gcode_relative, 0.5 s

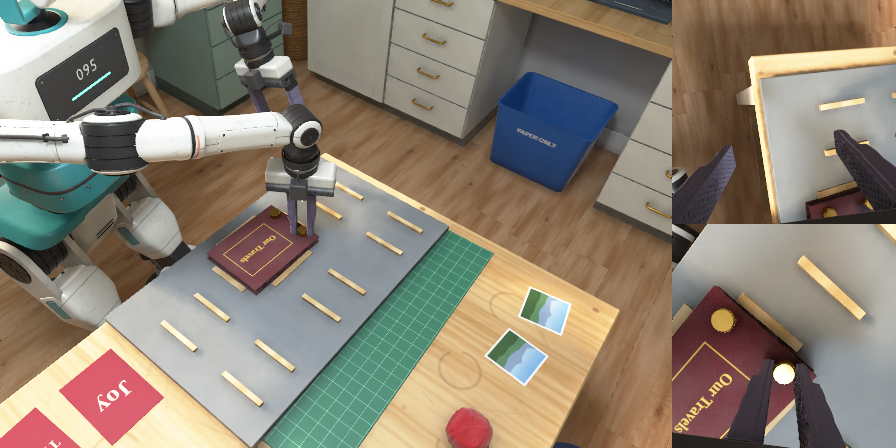R 530 70 57, 0 0 -100, 95 30 0, 22. L 405 260 142, 34 2 -94, 91 -24 33, 104. Base. Camera 869 -610 880, -25 64 -73, 92 39 3

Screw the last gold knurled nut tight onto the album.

T1 G91 G1 X-0.5 Y0.0 Z-0.1 A0.1 B0.0 C-32.4 S33.7
